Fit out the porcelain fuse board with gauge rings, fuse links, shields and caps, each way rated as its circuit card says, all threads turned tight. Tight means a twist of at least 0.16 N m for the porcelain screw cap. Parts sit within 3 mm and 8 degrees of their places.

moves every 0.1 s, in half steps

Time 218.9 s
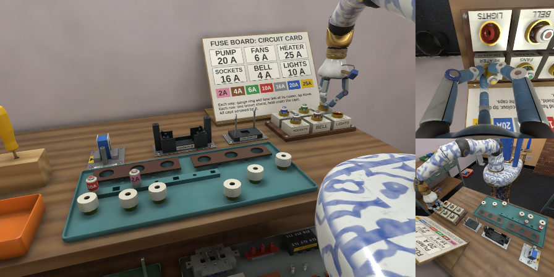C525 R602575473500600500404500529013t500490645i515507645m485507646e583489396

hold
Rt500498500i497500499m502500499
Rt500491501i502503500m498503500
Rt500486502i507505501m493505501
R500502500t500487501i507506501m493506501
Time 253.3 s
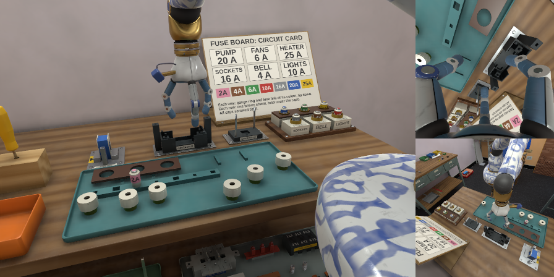C525 R486560418500600500476500597086t500449646i544525647m456525647e519468349

R408508445500500500500
R408514445
R410520448
R422532454
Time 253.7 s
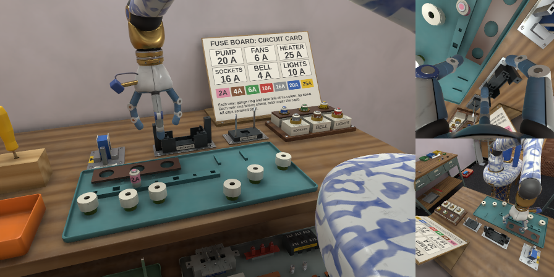C525 R467563406501600500475500597086t500449646i544525647m456525647e512476344

R441542464
R465540479
R486532493
R498520498
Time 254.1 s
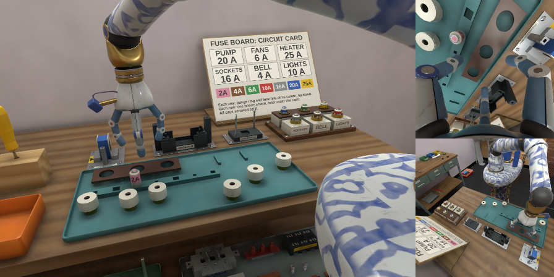C525 R458571402501600500475500597086t500449646i544525647m456525647e509483343

R500510500
R500504500
hold
hold
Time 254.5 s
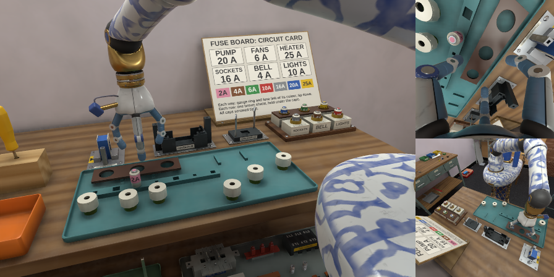C525 R458573401500600500475500597086t500449646i544525647m456525647e509483343

hold
R500498500
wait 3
R499520504500502500500
R495540507500504500500
